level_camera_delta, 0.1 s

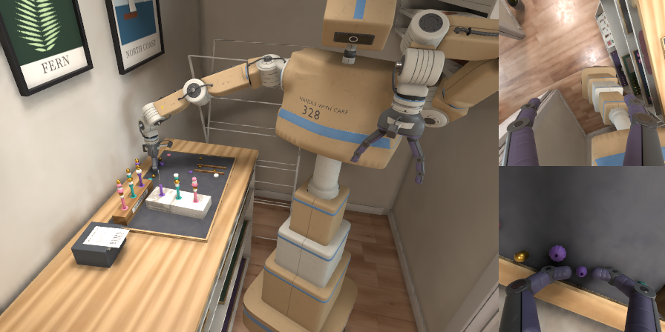R -398 798 1175, 0 100 0, 25 0 -97, 28, tips 0 -22 130, 0 22 131. L 339 388 612, 0 100 0, -82 0 57, 126, tips 0 75 146, 0 -74 147. Base. Camera 806, 2 54 84, 100 -4 0

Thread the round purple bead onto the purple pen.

R500504500500500500501t500500500i500500500 L500500500500500500500 B500500500
